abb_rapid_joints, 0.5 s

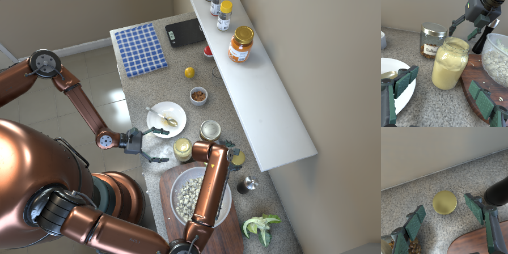R joints 6 79 -4 99 -132 74 63, 520 -639 83, 40 -43 -81, -74 -67 -1, 92. L joints 92 6 -115 101 -12 -48 -58, 417 -346 87, 43 -79 -43, -88 -48 0, 115. Torso joints 482. Camera 177 -589 1156, 32 17 -93, 47 -88 1
T_ROB_R: MoveAbsJ [5.8,79.1,-3.6,98.7,-131.8,73.9,63.1], vmax, fine, tool0;
T_ROB_R: g_MoveTo 91.8;
T_ROB_L: MoveAbsJ [92.1,6.3,-114.6,100.7,-12.4,-48.5,-58.1], vmax, fine, tool0;
T_ROB_L: g_MoveTo 114.6;
Set_torso [482.4];

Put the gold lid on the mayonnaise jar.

T_ROB_R: MoveAbsJ [8.6,77.1,-5.9,96.1,-132.7,74.4,61.4], vmax, fine, tool0;
T_ROB_L: MoveAbsJ [91.5,3.1,-114.0,100.8,-10.0,-54.7,-58.4], vmax, fine, tool0;
